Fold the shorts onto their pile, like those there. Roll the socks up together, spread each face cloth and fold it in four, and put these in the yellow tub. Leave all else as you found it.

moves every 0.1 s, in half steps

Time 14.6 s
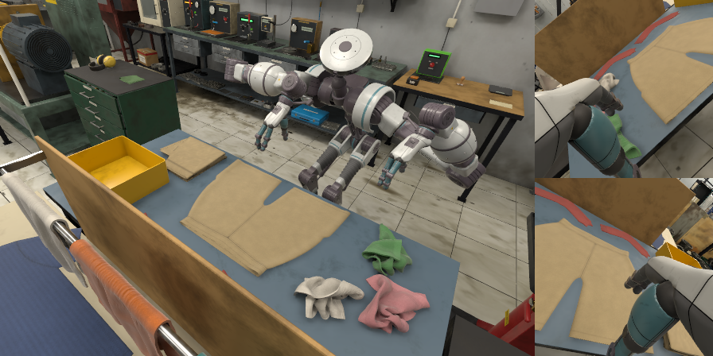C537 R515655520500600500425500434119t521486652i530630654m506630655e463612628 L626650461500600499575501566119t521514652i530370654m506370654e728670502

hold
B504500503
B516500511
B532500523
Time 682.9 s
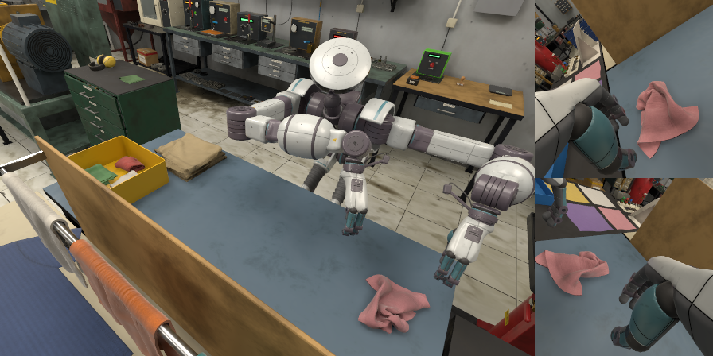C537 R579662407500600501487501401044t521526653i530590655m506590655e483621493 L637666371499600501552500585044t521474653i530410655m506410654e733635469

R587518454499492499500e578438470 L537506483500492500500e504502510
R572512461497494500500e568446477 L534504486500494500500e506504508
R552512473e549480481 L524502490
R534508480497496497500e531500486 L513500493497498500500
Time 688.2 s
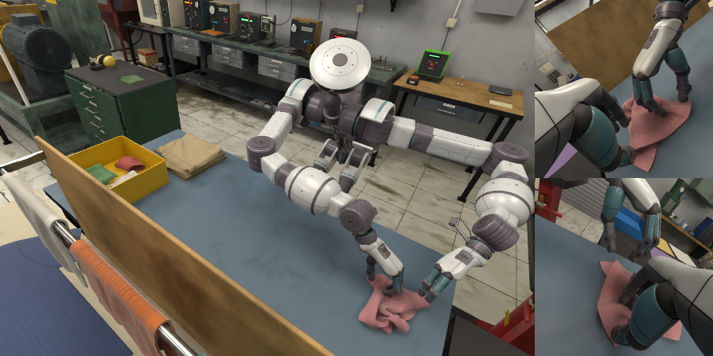C537 R604699380506600493565490424038t521529653i530588655m506587654e501648483 L632687366473594481577534554035t521470653i530414655m506414654e738638477

hold
Ri500499500m501501501
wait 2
Rt500500499
Rt500501500i500499500m500501501
R500514500500500500500t500505499i500496499m500499500
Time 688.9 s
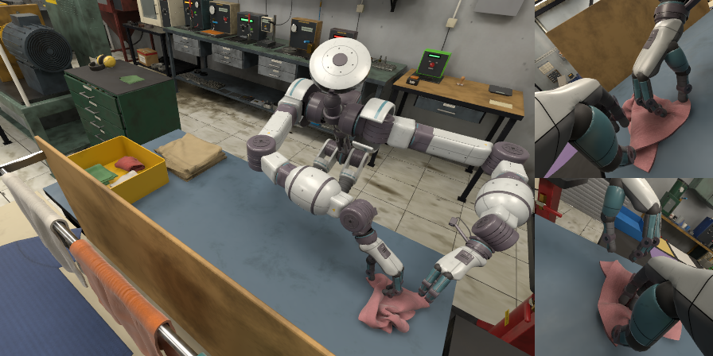C537 R604699380506600493565490424037t521529653i530587655m506586654e501647483 L632687366473594481577534554035t521470653i530414655m506414654e738638477

Rt501512498i500492498m500497499
R500514500500500500500t502519496i500487497m500495499
Rt503524493i499484496m500493499
R497512500500500500500t502519494i499486496m500494499
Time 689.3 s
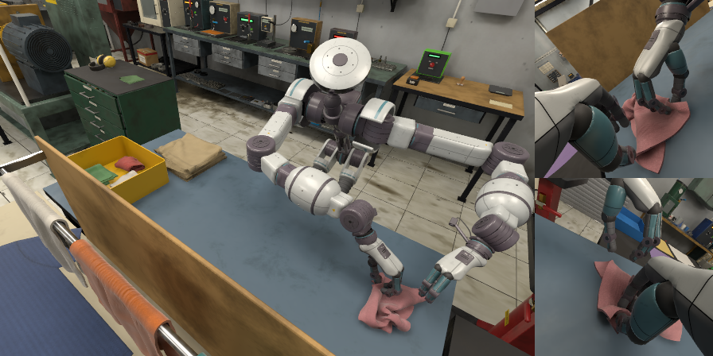C537 R604700380507599492565489424006t523551648i529574652m506579651e501647483 L632687366473594481577534555035t521470653i530414655m506414654e738638477

Rt501512496i500489497m500495500
R497510500501500499500t500507498i500492498
R499510501500500497500t500508498i500492498m500497501
Rt500507498m500497501
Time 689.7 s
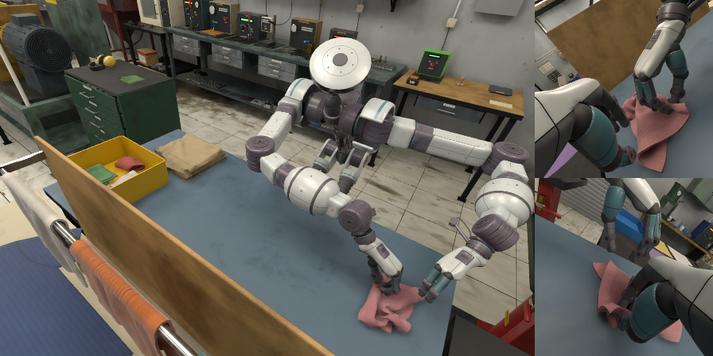C537 R604700380508599490565487425003t523551649i530573652m506576651e500648484 L632687366472594481577534554035t521470653i530414655m506414654e738638477

Rt500508498i500491498m500497501
R497510500500500500500t500507498m500497500
R497512500499500499500t501513495i500487496m500495499
R497512500m500495499
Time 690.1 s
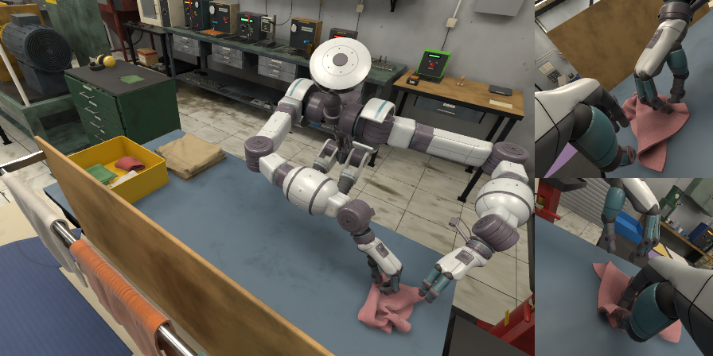C537 R604700380509599489564485425001t523551649i530572653m506574651e499649484 L632687366472594481577534554035t521470653i530414655m506414654e738638477

Rt501516494i499486495m500495499
Rm500495500
Rt501517494i499485495
Rt501517493m501495499
Rt501518493i500484494m501494499
Ri500483494
Ri499483494
Rt501519492m500494498
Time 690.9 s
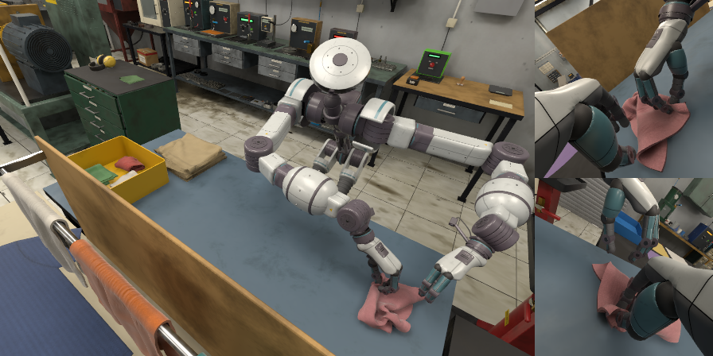C537 R604700380509599489564485425000t523552650i530572654m506571652e499649485 L632687366473594481577534554035t521470653i530414655m506414654e738638477

Ri499483493m500494498
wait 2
R500506500
R500498500t501520492
R500488500
